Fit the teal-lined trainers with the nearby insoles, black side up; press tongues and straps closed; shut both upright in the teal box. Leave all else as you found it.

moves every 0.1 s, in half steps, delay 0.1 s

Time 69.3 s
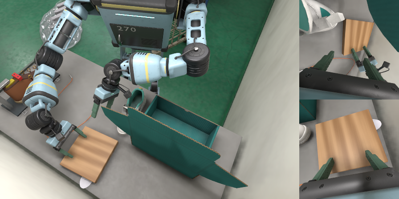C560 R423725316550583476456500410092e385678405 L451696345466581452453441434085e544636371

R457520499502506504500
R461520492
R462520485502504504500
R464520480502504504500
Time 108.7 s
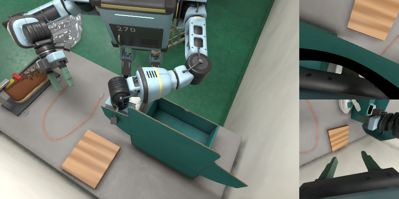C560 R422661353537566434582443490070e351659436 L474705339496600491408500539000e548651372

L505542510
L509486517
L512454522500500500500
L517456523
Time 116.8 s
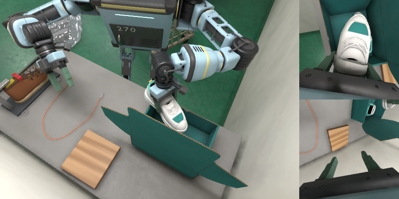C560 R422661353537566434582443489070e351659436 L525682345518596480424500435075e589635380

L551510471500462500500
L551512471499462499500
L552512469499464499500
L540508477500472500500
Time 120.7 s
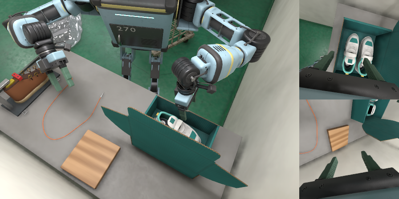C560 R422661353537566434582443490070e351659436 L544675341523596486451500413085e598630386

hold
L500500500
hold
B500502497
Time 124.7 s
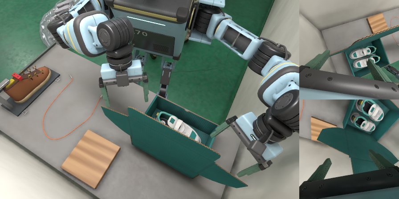C560 R484638324507591460599499515110e428623391 L558638284462591484458498591110e597620359

R465526482500498500500 L509526454499508499500
R481512491 L505512477
hold
hold
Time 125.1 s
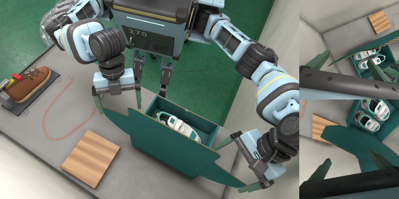C560 R479641322508592460599499516110e425626391 L558641278462591486461498592110e589620357

R501500501
hold
hold
R497500500 L499500499
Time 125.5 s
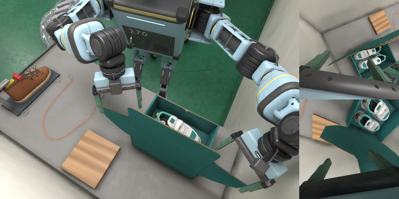C560 R479642322508591460599499516110e425626391 L559641278462591485461499592110e589620357

R497500500
L499500499
hold
hold
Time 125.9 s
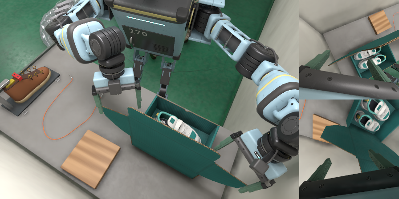C560 R479642322508591460599499516110e425626391 L559641278462591485461499592110e588620357

R497516497 L496516499
R494534495 L490532499
R493546493 L490544499
R496548496500502500500 L494546500
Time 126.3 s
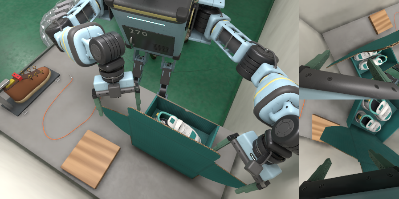C560 R478648321508591460599499516110e423630391 L557647277463592485461499592110e591624357

R499552501 L500550500
R501548501 L501546501
R500530500e494526500 L501528501
L500510500
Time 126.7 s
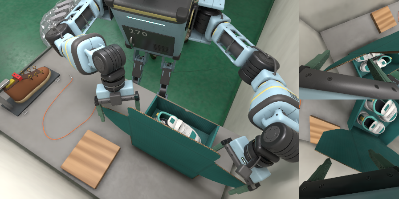C560 R478657321507591460599499515110e421634391 L557656278462591485461499592110e595629357

hold
hold
hold
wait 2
R501498501
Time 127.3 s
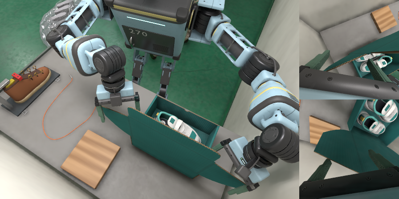C560 R478657321507592460599499515110e421636391 L557657277462591485461499592110e595629357

L501500501
hold
hold
hold
R506500500500502500460 L497500506500500500460
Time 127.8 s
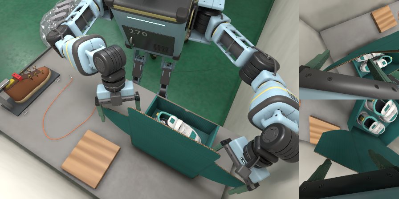C560 R478657321507591460599499515110e421636391 L557657278462591485461499592110e596630357

R513500501500504500460 L495498512500498500460
R514500502500504500460 L496498513500496500460
R514500502500504500460 L496500513500496500460e517496505
R514500502500504500460 L494502513501496501460
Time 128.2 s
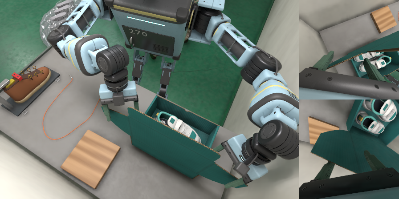C560 R480657321506591460599499512071e423635391 L556656280463591484459499591073e599630358

R514500502500504500460 L494500513501496501460
R514502502500504500460 L494500513500496500460
R514502502500506500470 L494500513500494500469
R513502501501512499500 L495500509500486500500
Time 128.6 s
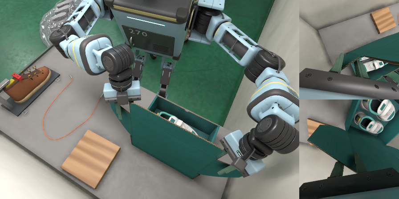C560 R483657322506591460599498510023e425635390 L555656283463591484457498590025e602630360

R507502498501520499500 L499500507499478499500
R506502500501528499500 L500500506499470499500
R508502500501534499500 L497500506499464499500
R511502499500538497500 L496500507499462499500
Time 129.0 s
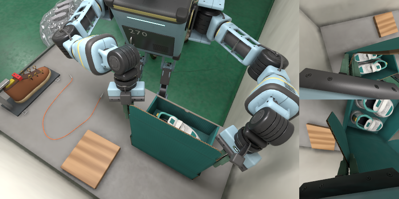C560 R486657322500591460600497494005e430634389 L554656285466591477442499581005e607631362

R514502499497538497500 L495500509499464499500
R516504501497536497500 L495500509499464501500
R517504502494536497500 L495500512496464504500
R520506508491534498500 L497502516493464505500e526496519
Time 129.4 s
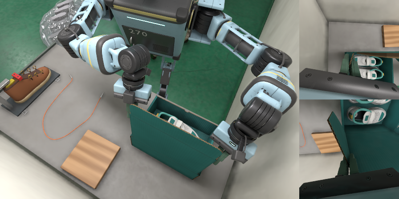C560 R487657323490591459594496466005e436632388 L554656286474591467421500562004e611631364

R523508510487532499500e520486499 L498504520492466506500
R523510513485532502500e518478501 L501506523489468509500
R524512519483530504500e521476500 L503508527488470510500
R527514524479524505500e517478502 L509512532484474515500
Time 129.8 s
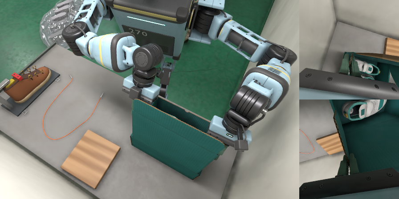C560 R491657326476586455583493444005e440628389 L555657291480586454408499539005e618632370

R530520530475518507500e516476503 L510516536480482517500
R531526537471510511500e516478503 L516520542475490518500
R532530540471502514500 L519524544473496518500
R529534540472496515500 L519528544470504516500
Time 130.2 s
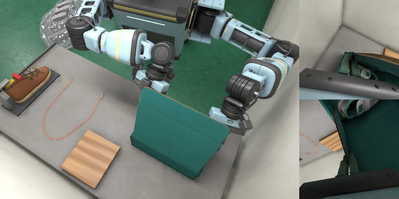C560 R496660333463573442576489436005e444623389 L559660299477574437404493527005e632637383

R526534537472492515500 L519530539468510514500
R523534534475484518500 L519532536469514510500
R520532532480482519500 L517528532471516506500
R512522519489488512500 L508518521482512502500
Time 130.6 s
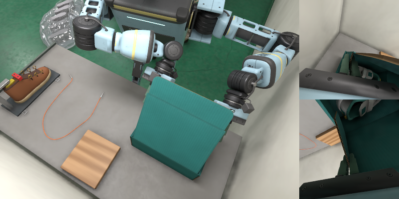C560 R501666342458554427582489444005e448623389 L564666307466555424407492535004e642641400

R506510505497494503500
hold
hold
hold
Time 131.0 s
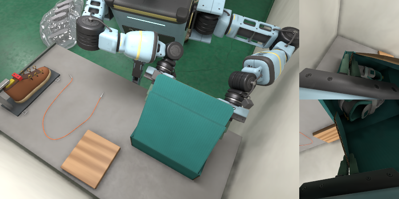C560 R501668343458550424584490447004e449623389 L565668309463551422408493539005e643641402

R503504500500496497531
hold
R503502500
R501500499500500500500
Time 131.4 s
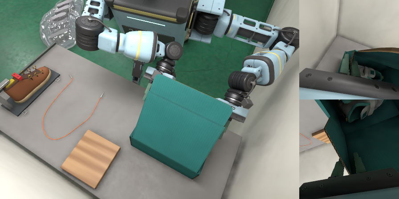C560 R502668343460550424585489448035e449624389 L564667309463551422408493539004e643641402

R503496506
R512480535497492494500e499470507
R517462561492484488500e485446513
R500464565486482471500e455452513 L500502500500500500500
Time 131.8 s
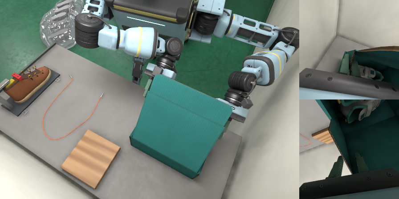C560 R504665348464550421587486452035e449621390 L564667309462551422408493540004e643641402

R480478555482486454500e423484508
R471486535483488439500e395516505
R474486517485490427500e384538508 L500498497
R485486502489490423500
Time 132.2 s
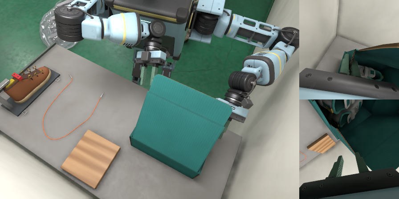C560 R499660359496547412575443466035e427619392 L564667309462551423409493540004e643641402

R497480494495488422500
R505478491499486424500
R507474490505484423500
R505474491509482425500
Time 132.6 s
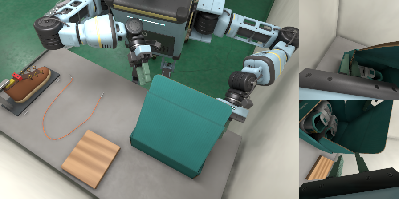C560 R500655357531538413533410472035e406635398 L564667309462551423409493540004e643640402

R504474493513480426500
R505474494519478428500e439578547
R505472494524476429500e450568546
R504472496528474431500e460560544
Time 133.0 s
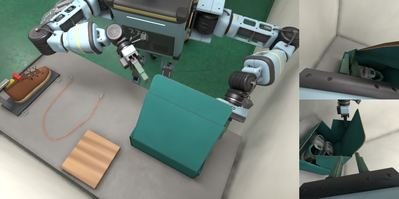C560 R501649356561525425487409460035e392652408 L564667309462551423409493540004e643641402

R504472496531472433500
R504474496533470440500
R507474495531470445500
R515478489525476458500
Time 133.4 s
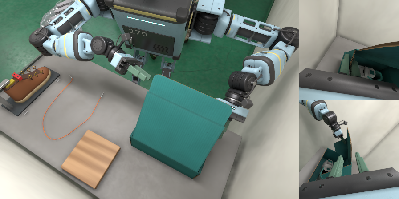C560 R502644355583507444462435435035e387660414 L564667309462551423409493540004e643641402

R526486483516484474500
R539492478506492487500
R543498477e540510468
R529500486e527506479
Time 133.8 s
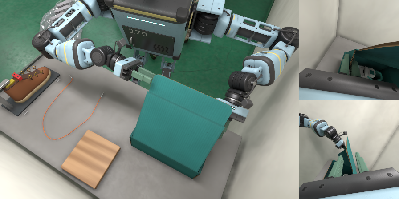C560 R508642351587500451459445427035e391660411 L564667309462551423409493540004e643641402

Re510502492
hold
hold
hold
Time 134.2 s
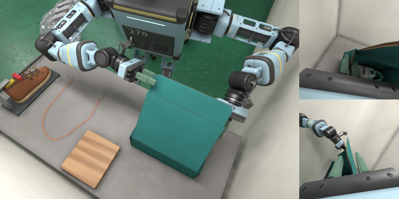C560 R510642350587500451459445427035e394661408 L564667309462551423409493540004e643641402

R503506506497500500464 L500502500500500500511
R506510511494500503500 L503498506
L517476535
L534454563
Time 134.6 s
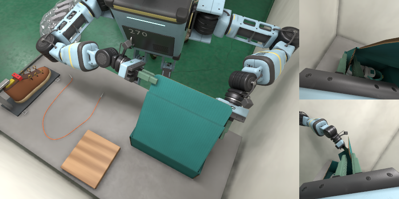C560 R511643351587500451460443429007e395663408 L565667310462551423409493540015e643641403

L545454563
R502502504497500500500 L550466540
R506512511483500509500 L557478509
R512520519468500517500 L557488487e506502532
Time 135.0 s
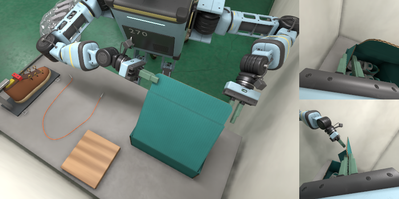C560 R512644353587500451462438432002e395664409 L576658321462551423409493540015e648639421

R514528523461500522500 L536494487503502497500e502506510
R514532523459500522500e507530507 L508496494504504496500
R512534522457500523500e512542511 L496498496507504495500
R512532519457500523500e513546512 L494498495507504495500
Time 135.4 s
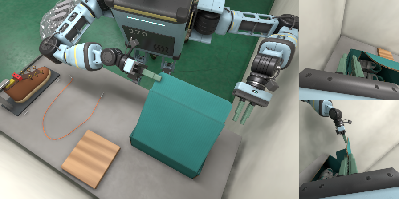C560 R515650358587500451474415453002e396670410 L581657319462554425409494542015e648639421

R511532518456500525500e512544514 L494500497505504494500
R511534518456502525500e511542515 L494498497505504494500
R511534515456502525500e511540515 L494498497507504495500
R508536512456500525500e511538518 L494500497507504495500
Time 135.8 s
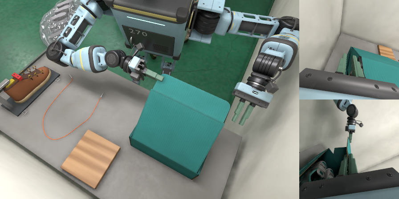C560 R517657362587500451491402483002e399679413 L579656319462559429411495544015e648639417

R506538511457500523500e508536518 L494498497505504494500
R505538510457502523500e507532520 L494498497505504494500
R505538507456502525500e507532520 L497500497507504495500
R503536506456502525500e508530521 L496498496507504495500
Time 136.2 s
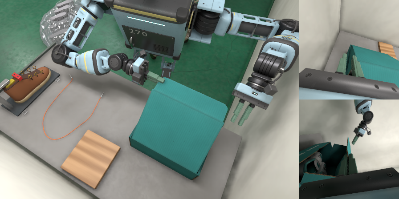C560 R518665365587500451508401514002e401686417 L578656318462564433412497547015e647639413

R503538503457502523500e507530520 L494498497507504495500
R501538501457502523500e505524518 L493498499505504494500
R500538500457502523500e504522520 L486506506505504494500
R499534499457502523500e504520520 L478514512507504495500
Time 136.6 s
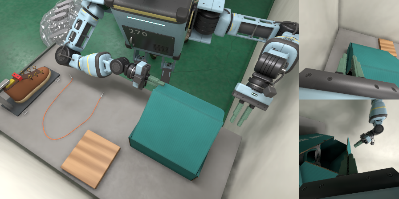C560 R519674366587500451524413544002e401691421 L577656318463568437413498550015e646639409

R498534496457502523500e504520517 L474518517507504495500
R497534494456502525500e504518517 L472518515507504495500
R495534493457502523500e502516515 L474518517508504494500
R494530492457502523500e502512513 L474518517507504493500
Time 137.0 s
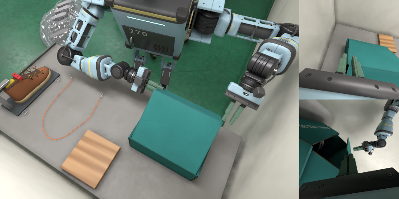C560 R518681365587500452538437568002e402694424 L571660322464573442415499552015e645639406

R495530490457502523500e502512513 L474518517505506494500
R495530490457502523500e503512511 L474516517507506495500
R497534492457502523500e503514511 L474518517508504494500
R497536494459502522500e505514513 L472526515508504494500
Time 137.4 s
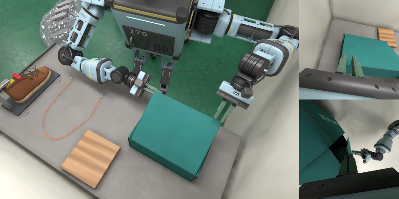C560 R518688363587500451546468583002e402696426 L565664326465577447417500555015e643639402

R497534497468502517500e506514514 L478560512
R500532500478500512500e508516515 L483594509
R503532503483500509500e509518517 L493588507
R503530503488502508500e508514512 L499558504
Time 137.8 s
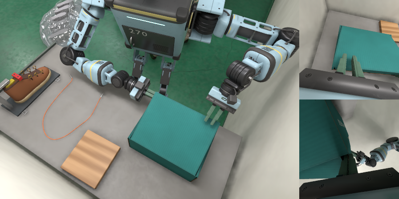C560 R517696363587500452548489587002e403699429 L561680328465579449417500556015e643640401

R503518503e505508507 L501528501
R501508501497500500500e501504501
Re501502501
hold
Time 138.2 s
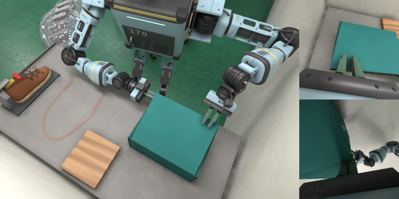C560 R518698364587500451549492587002e403700430 L561683328465578449417500556015e643641402

hold
R507502504 L510504504
R517502508 L517504508
R523502510 L523504510
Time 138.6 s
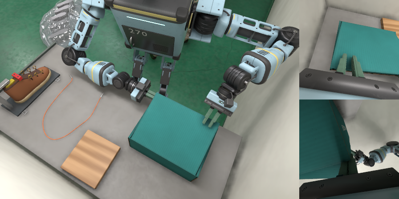C560 R519698364587500451549492587002e405701430 L563683329465578449417500556015e644640404

R522502509 L522502509
L514502505
R504502501
hold
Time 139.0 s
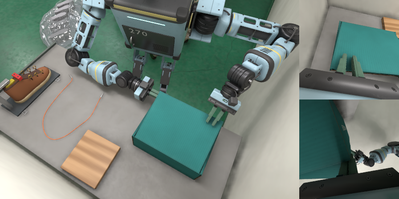C560 R522698366587500451549492587002e407703431 L566683330465578449417500556015e645640407

hold
R501502499500500500513 L501502501
hold
hold
R499506499500500500500
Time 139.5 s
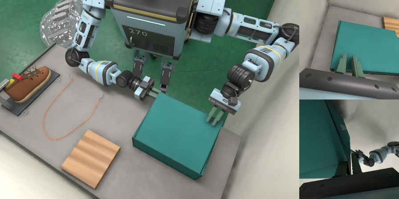C560 R522697366587500451549493587014e407703431 L566683330465579449417500556015e645640407

R499504499
R500500500
R496500502
R489500506
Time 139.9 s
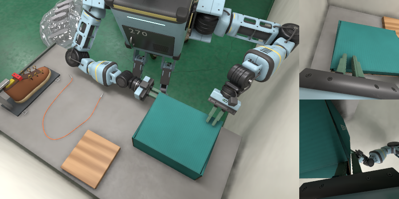C560 R522697366587500451549493587015e407703431 L566683330465579449417500556015e645640407

R475500515
R459500525
R460500523
R479500511
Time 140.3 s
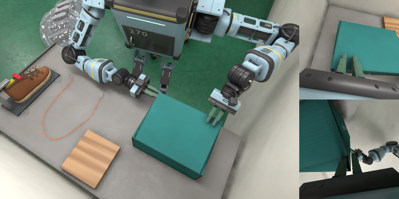C560 R515697370587500451549492587015e400701436 L566683330465579449417500556015e645640407

hold
hold
hold
R499496501 L500510503
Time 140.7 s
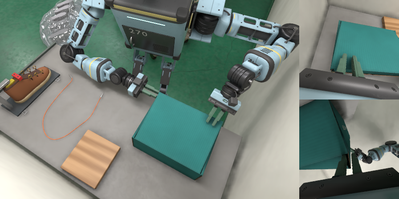C560 R514697370587500451549492587015e400701436 L566683330465579449417500556015e645640407

R497490503 L503520506
R494488503 L505536507
R494488503 L506546508
R496488502 L505546507
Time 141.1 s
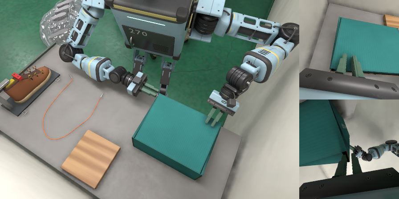C560 R513695371587500451549492587015e399700436 L567690331465579449417500556015e645640408

R496488502 L503542506
R494490503 L500538503
R494490503 L501530501
R496488502 L500520500
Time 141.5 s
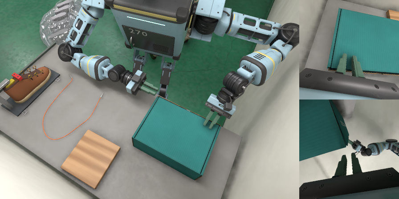C560 R512693371587500451549492587015e397699436 L567698332465579449417500556015e645641408

R496488502 L500512500
L500506500
L500504500
hold
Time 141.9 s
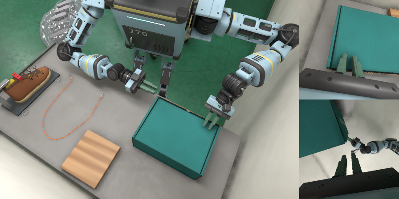C560 R512691372587500451549492587015e397699436 L567699332465579449417500556015e645641408

hold
R486474509500500500540 L506458508500500500540
R471446517500500500540 L511414518500500500540
R464436522499500501540 L517394529500500500540
R467442521499500501535 L520406534500500500540e511496545
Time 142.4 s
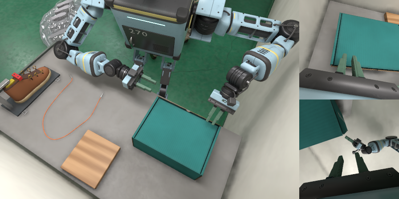C560 R508684374587500451549492587042e393696437 L569688335465579449417500556015e646639411

R481464512 L515442522500500500540e507502531
L506482505500502500540
L501502499501502499535
hold
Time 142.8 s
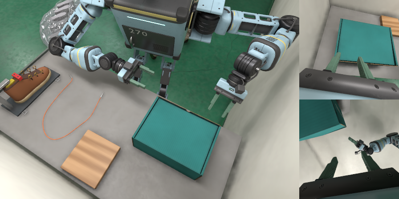C560 R504677376587500451549493587069e389692437 L572678339465579449418500557064e648639418

hold
hold
L500500500
hold
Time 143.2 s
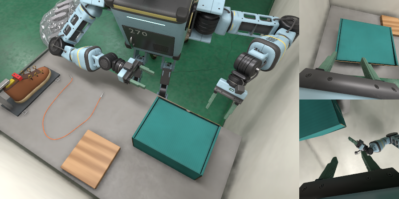C560 R504677376587500451549493587069e389692437 L571678339465579449418500557070e648639418

hold
hold
hold
hold
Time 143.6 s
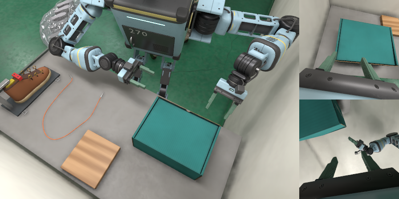C560 R504677376587500451549493587069e389692437 L571677339465579449418500557070e648639418

hold
